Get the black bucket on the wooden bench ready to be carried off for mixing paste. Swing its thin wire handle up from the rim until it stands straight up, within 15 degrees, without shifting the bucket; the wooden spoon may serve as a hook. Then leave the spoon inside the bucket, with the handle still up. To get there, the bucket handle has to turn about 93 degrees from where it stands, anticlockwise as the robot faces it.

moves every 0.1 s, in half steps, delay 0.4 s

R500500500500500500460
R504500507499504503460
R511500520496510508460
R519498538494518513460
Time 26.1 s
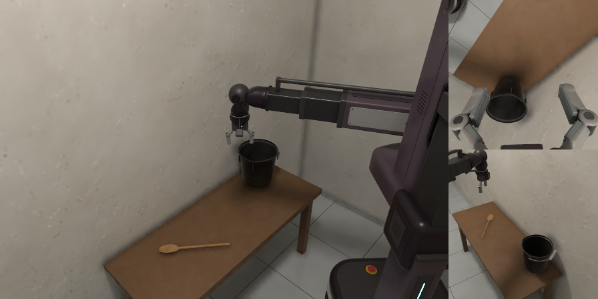C534 R509672526500600500400500499070e533623518

R526498552491524516460
R535496566488532521460
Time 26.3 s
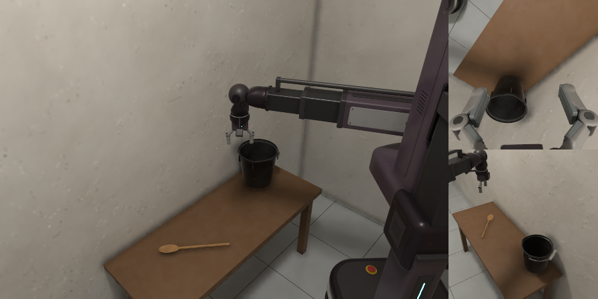C534 R509672526500600500400500500069e532623518

R539492578487538525470
R541490585486542526500
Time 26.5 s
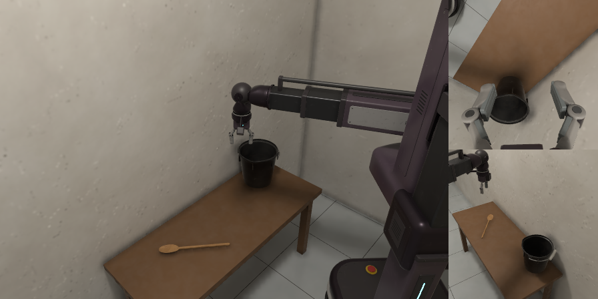C534 R510672529496600498400496505051e535623520

R543486589486544526500
R542484593484544527500
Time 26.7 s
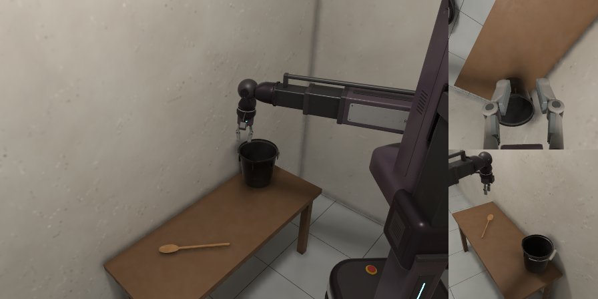C534 R513672536489599495402490515022e540623526

R543480597484544529500
R545478601484546529500
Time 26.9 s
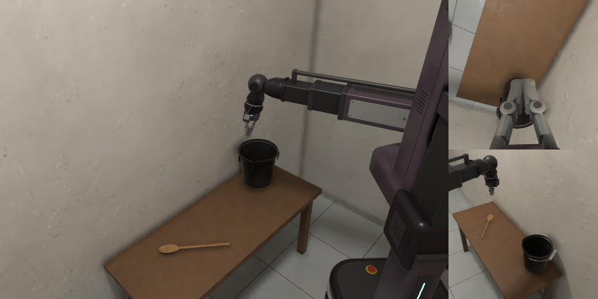C534 R518671544478597492407482531000e548623534

R547474602482548529500
R548472606480548530500
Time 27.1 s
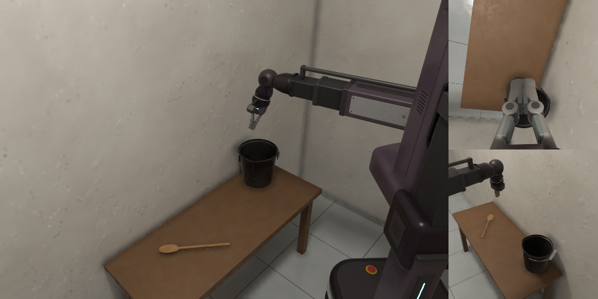C534 R523669554467594491415475547000e557623543

R550468610480546530500
R551466614480546530500
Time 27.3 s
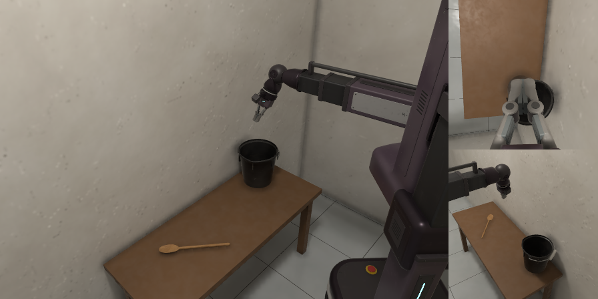C534 R526667563459591491424471559000e566623552

R554464615479546532500
R554462617479544532500
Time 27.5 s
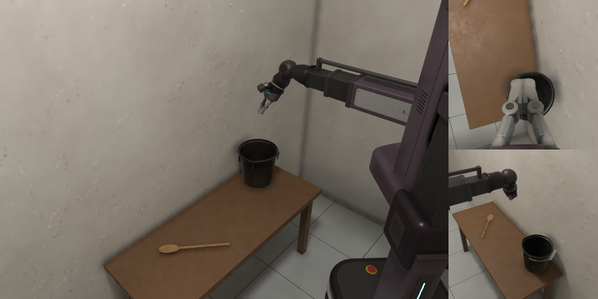C534 R533664577445583494444468577000e575623560

R554460617479542532500
R555460614479542532500
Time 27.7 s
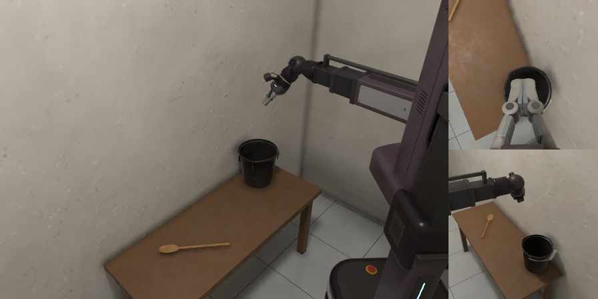C534 R538660589435576498462469587000e584623568

R557460614481540532500
R553462602482534529500
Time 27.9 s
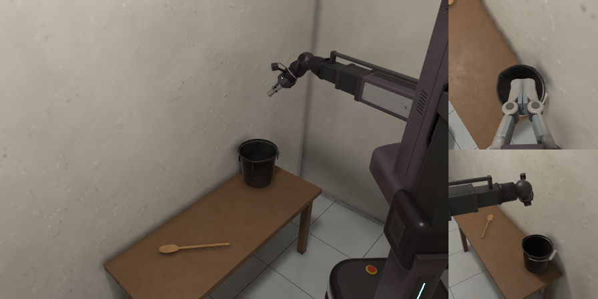C534 R545656602427568504481474595000e592623577

R546468588486528526500
R535474566490520520500
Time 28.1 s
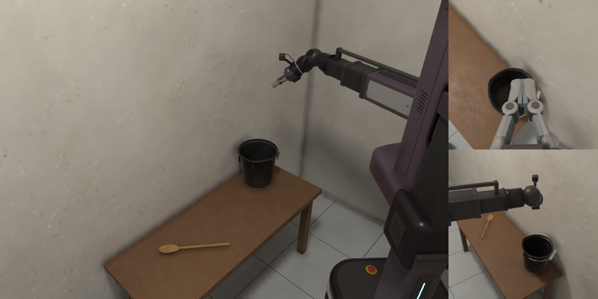C534 R551652615420559511499480598000e600623585

R524482547492514515500
R513490527494508508500
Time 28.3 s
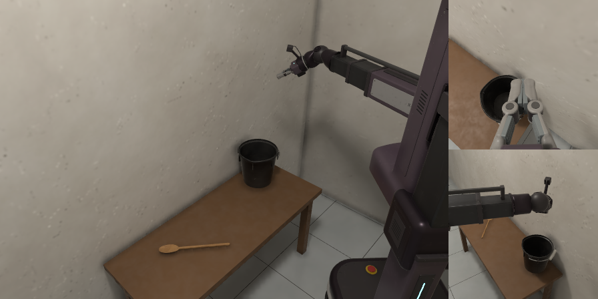C534 R557648627416550519515489598000e607623593

hold
R500498500
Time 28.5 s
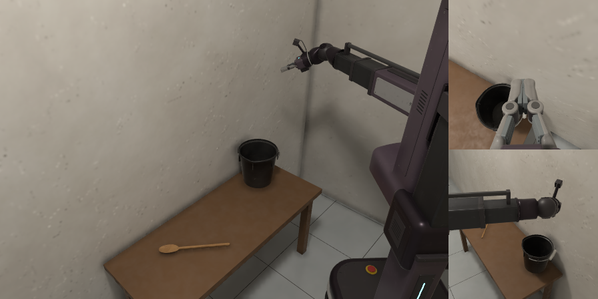C534 R562644636414544525525496597000e613623599

hold
hold
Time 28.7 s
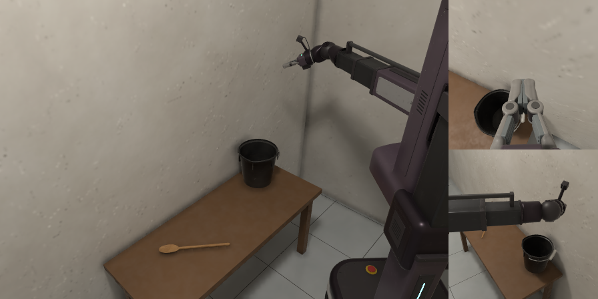C534 R564643640413540527530500596000e616623603

R498502501
R498508501e499508498
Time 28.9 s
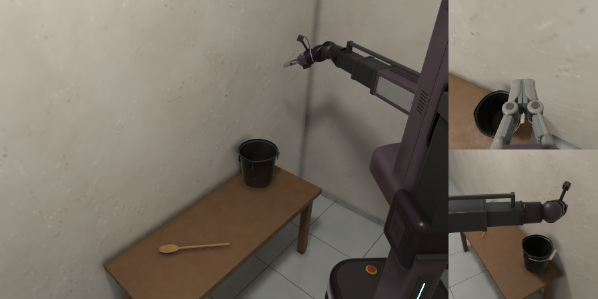C534 R565643641413540527530500595000e616623604

R500516500e500518500
R500524500e501526497
R500532500e499534498
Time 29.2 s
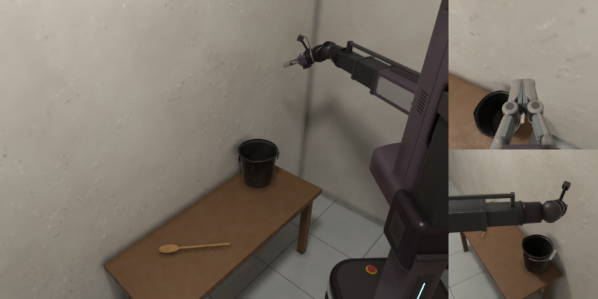C534 R565643641413540527530500595000e616623604

R500540500e500540500
R500546500e500542500
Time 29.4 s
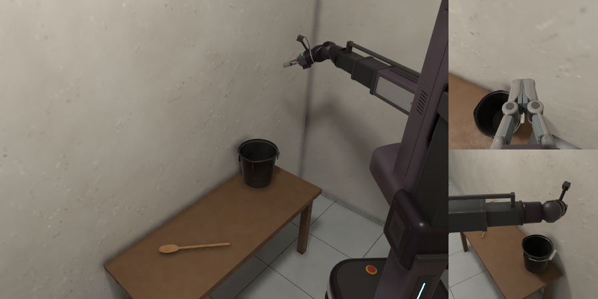C534 R565643641413540527530500595000e616624604

R500552500e498544501
R500554500e498544501
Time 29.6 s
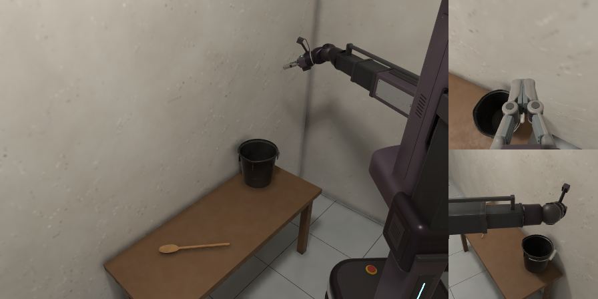C534 R565646641413540527530500595000e616626604

R501552502e498544501
R500550500e500544500
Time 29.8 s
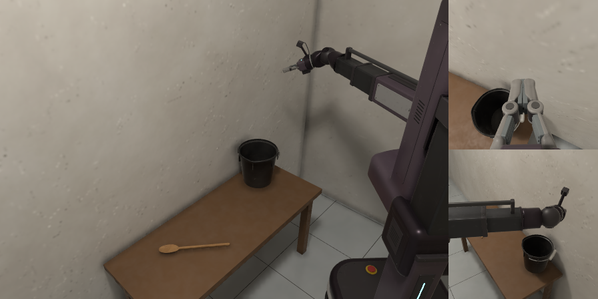C534 R565650641413540527530500595000e616630604

R500552500e499544498
R500550500e499544498
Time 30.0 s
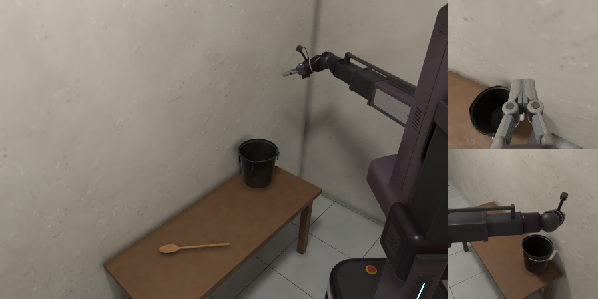C534 R565655641413541527530500595000e616636604

R500550500e499544498
R500548500e499544498
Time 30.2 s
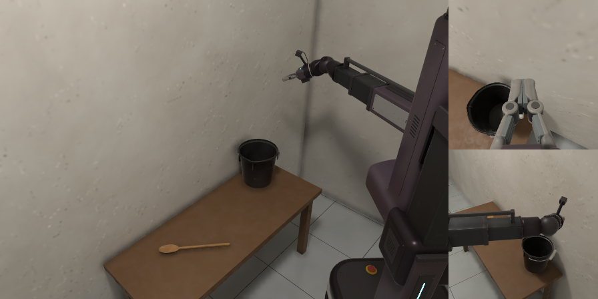C534 R565661641413541527530500595000e616641604

R500550500e499544498
R500550500e499544498
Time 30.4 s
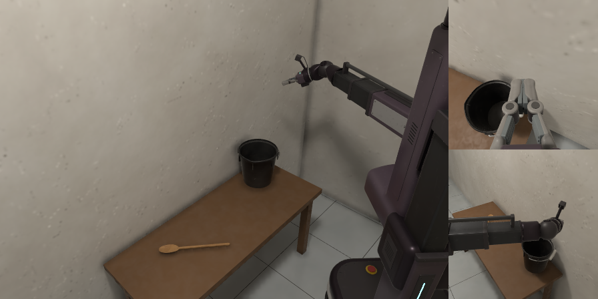C534 R565666641413542527530500595000e616645604

R500550500e499544498
R500550500e499544498
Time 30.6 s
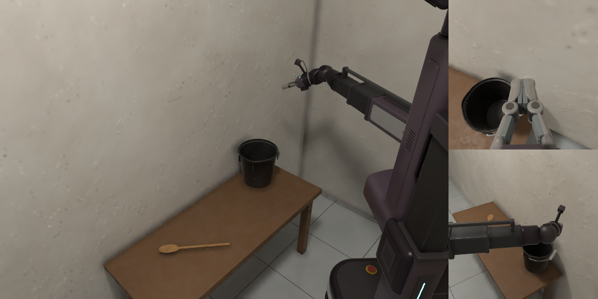C534 R565671641413542527530500595000e616651604

R500550500e500544500
R500550500e500544500
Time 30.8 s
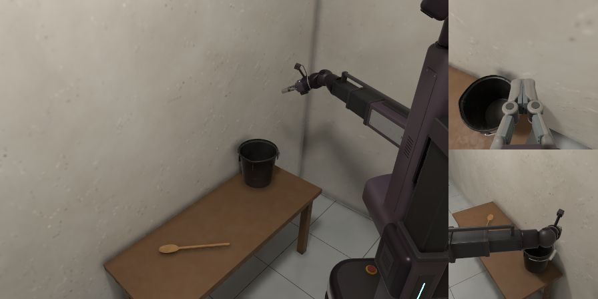C534 R565676641413542527530500595000e616656604

R500550500e500544500
R500548500e500544500
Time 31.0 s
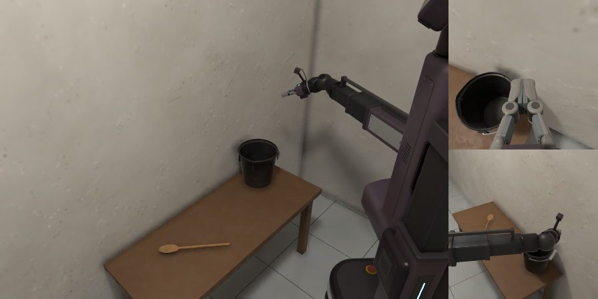C534 R565681641413542527530500595000e616660604

R500550500e500544500
R501550502e500544500
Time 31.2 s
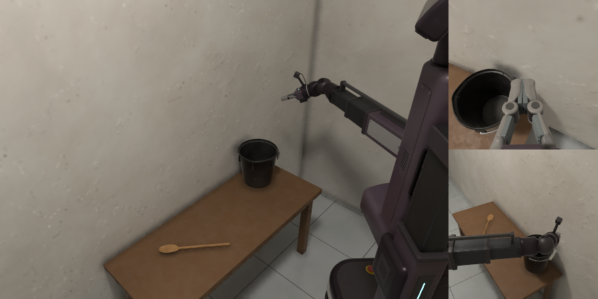C534 R565686641413542527530500595000e616665604

R500550500e500544500
R500548500e501544497
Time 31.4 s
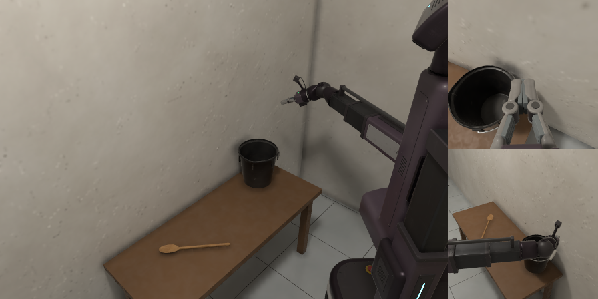C534 R565691641413542527530500595000e616671604

R500548500e499544498
R500548500e499544498
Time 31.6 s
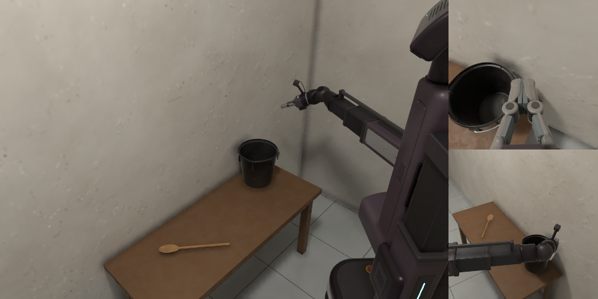C534 R565696641413542527530500595000e616676604

R502550499e499544498
R500550500e499544498
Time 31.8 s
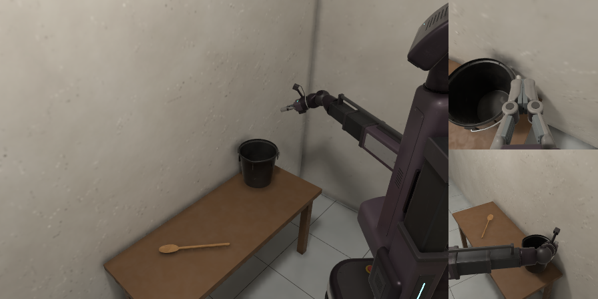C534 R565701641413542527530500595000e616681604

R500544500e500544500
R500536500e501544497
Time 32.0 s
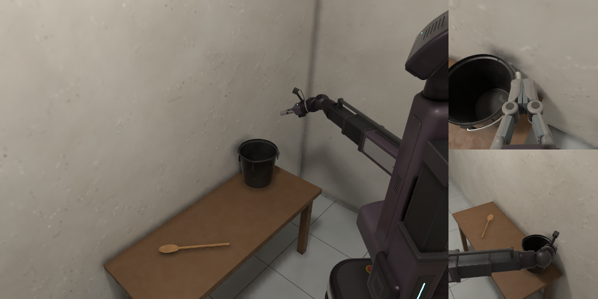C534 R565706641413541527530500595000e616686604

R500526500e502532499
R500516500e500518500
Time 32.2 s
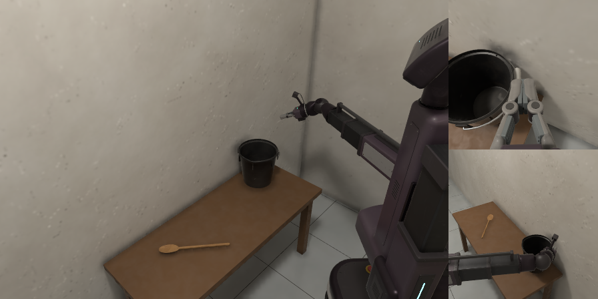C534 R565711641413541527530500595000e616690604

R500506500e500508500
Re500502500
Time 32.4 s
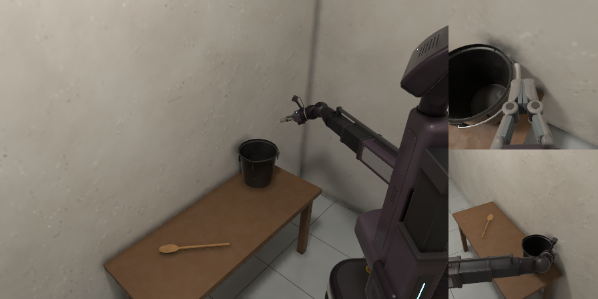C534 R564716641413541527530500595000e616695604

hold
hold
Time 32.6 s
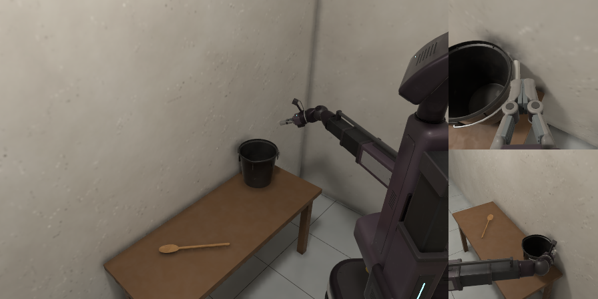C534 R565719641413540527530500595000e616699604

hold
R500506500e500508500
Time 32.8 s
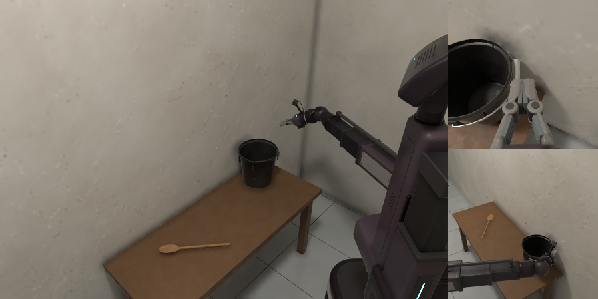C534 R565720641413540527530500595000e616700604

R500518500e500520500
R500534500e500532500
R500548500e500542500
R500556500e498544501
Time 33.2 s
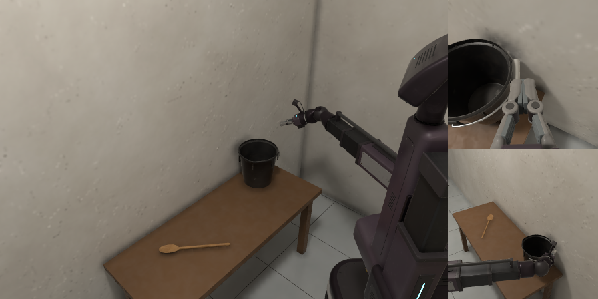C534 R565720641413540527530500595000e616700604

R500554500e498544501
R500550500e500544500
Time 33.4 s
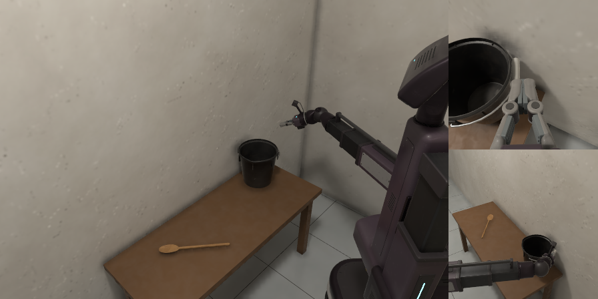C534 R565721641413540527530500595000e616702604

R500550500e500544500
R501550502e500544500
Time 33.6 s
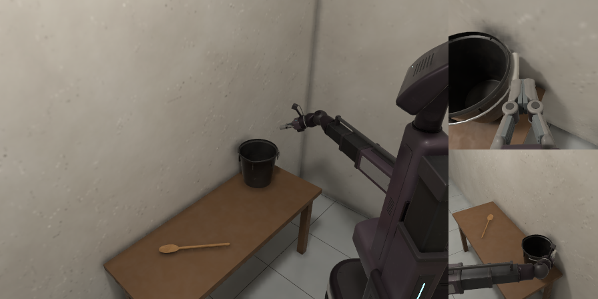C534 R565726641413541527530500595000e616706604

R501548502e500544500
R500538500e501544497
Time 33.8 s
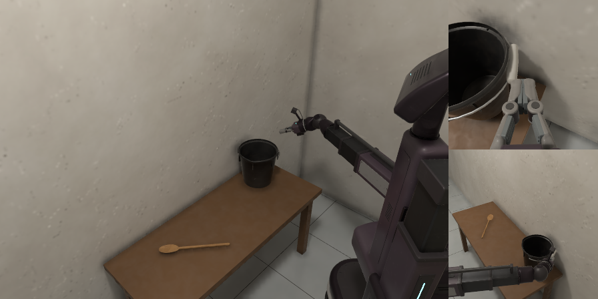C534 R565732641413542527530500595000e616711604

R500524500e503530497
hold
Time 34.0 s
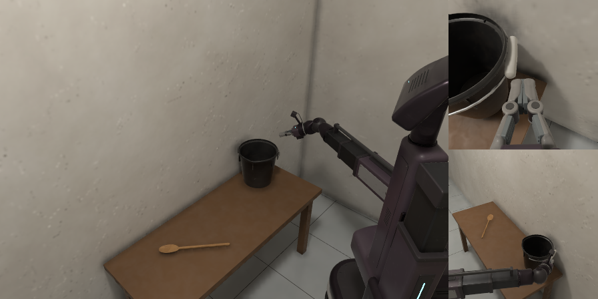C534 R565737641413542527530500595000e616716604

R500498500
hold
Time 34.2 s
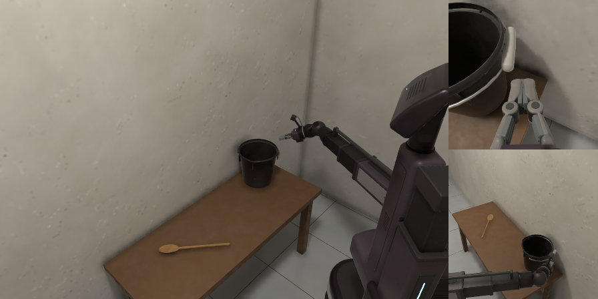C534 R565742641413541527530500595000e616721604

hold
R495512497497502492500
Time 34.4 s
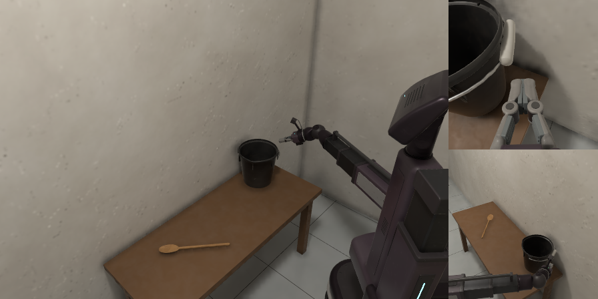C534 R565745641413540527530500595000e616725604

R488524496495502485500
R484528495494502483500
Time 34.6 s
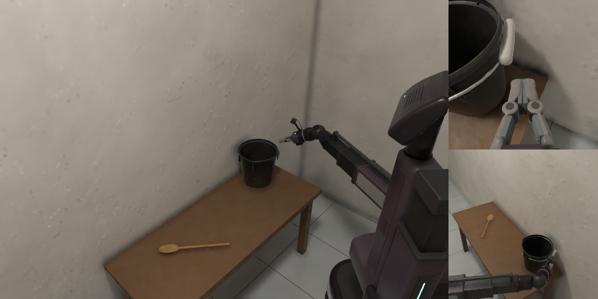C534 R565745641413540527530500595000e616725604

R482528496494502483500
R477526495494500483500
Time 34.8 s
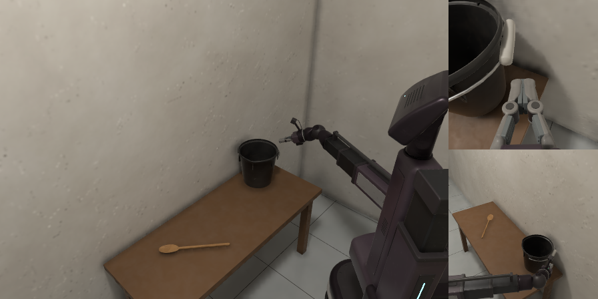C534 R565745641413541528530500595000e616725604

R476522498495500485500
R477516499497500491500
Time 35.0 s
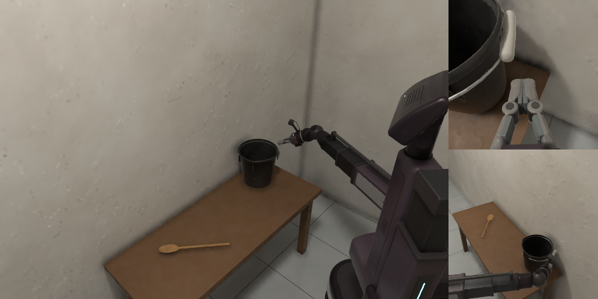C534 R563748640416547527531500595000e614725604

R475510502498500494500
R474504505
